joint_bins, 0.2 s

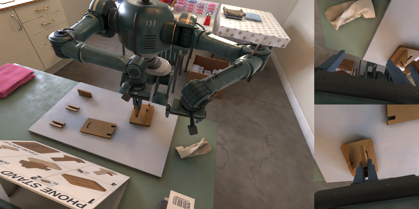R joints 89 -1 -92 90 -91 88 -96, 370 98 902, -1 0 -100, 13 -99 0, 8. L joints 103 58 -105 98 111 -100 -133, 399 302 950, -35 -4 -94, 12 -99 0, 110. Torso joints 353. Base. Camera 803 278 1418, -67 -14 -73, -29 95 9

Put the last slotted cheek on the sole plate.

127 123 122 123 126 131 128 0 128 128 128 128 128 128 128 255 128 128 128 128
